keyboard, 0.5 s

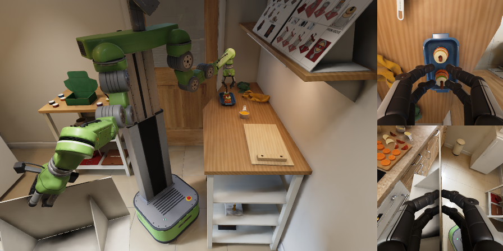R -458 473 370, -69 72 -5, -28 -20 94, 0, tips 18 -5 145, 18 8 146, -18 8 146, -18 -5 146. L 291 653 1550, 3 100 0, -99 3 11, 20, tips 19 18 147, 18 -19 147, -18 -18 147, -18 18 147. Base. Camera 1662, -3 55 83, 100 5 0

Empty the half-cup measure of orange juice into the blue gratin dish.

R> d1 r21 L> r21
